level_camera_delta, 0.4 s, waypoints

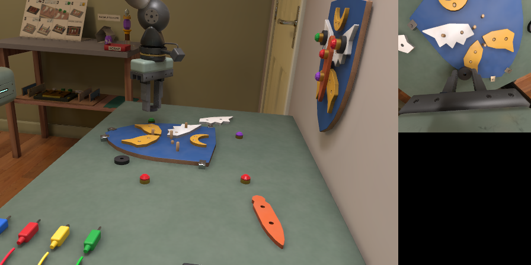R -109 261 866, -1 100 0, -59 0 -81, 32. Camera 332, 2 36 93, 100 -6 0

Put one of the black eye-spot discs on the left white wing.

R586508485500500500499
